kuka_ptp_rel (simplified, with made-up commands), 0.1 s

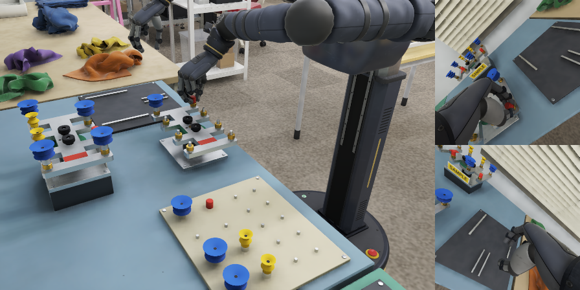R joints 114 74 -112 112 -108 60 -136, 535 -348 183, 0 0 -100, 100 0 0, 37, tips 15 21 124, 24 72 125, 6 73 125, -10 40 66, -21 39 59. L joints 94 1 -104 96 55 -78 98, 500 -115 93, 0 0 -100, -100 8 0, 6, tips 15 -34 124, 24 -54 125, 7 -56 125, -10 -43 56, -22 -42 51. Torso joints 652. Base. Camera 934 791 547, -42 -74 -52, -87 49 1

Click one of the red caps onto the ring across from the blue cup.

R: PTP_REL {A1 -0.02, A2 -0.01, A3 0.00, A4 -0.05, A5 0.03, A6 -0.03, A7 -0.04}
R: GRIP(36.8)
L: PTP_REL {A1 -0.22, A2 -0.08, A3 -0.13, A4 -0.13, A5 -0.20, A6 0.09, A7 0.06}
L: GRIP(0.0)
